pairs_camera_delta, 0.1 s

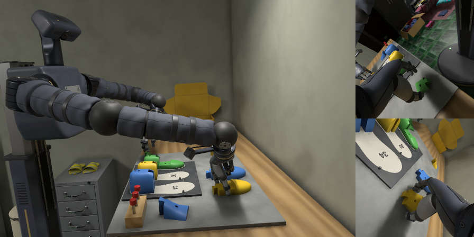R 147 216 838, 27 94 19, -14 -16 98, 68, tips 15 5 125, 24 88 126, 7 88 125, -10 40 66, -21 39 59. L -128 129 1200, 6 98 17, 32 -18 93, 57, tips 15 -11 125, 24 -83 126, 6 -83 126, -10 -40 66, -22 -39 59. Camera 402, -6 -98 -17

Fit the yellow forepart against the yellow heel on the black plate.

R: position x=+0 y=+3 z=+1 rotation rx=-0.1 ry=+0.0 rz=+0.0 thumb thumb_x=+0 thumb_y=+0 thumb_z=+0 index index_x=+0 index_y=-1 index_z=+0 ring ring_x=+0 ring_y=+0 ring_z=-1 little little_x=-1 little_y=+0 little_z=-1 | L: position x=+0 y=+4 z=+1 grip=+1 thumb thumb_x=+0 thumb_y=+0 thumb_z=+0 index index_x=+0 index_y=+0 index_z=+0 middle middle_x=+0 middle_y=+0 middle_z=+0 ring ring_x=+0 ring_y=+0 ring_z=+0 little little_x=+0 little_y=+0 little_z=+0
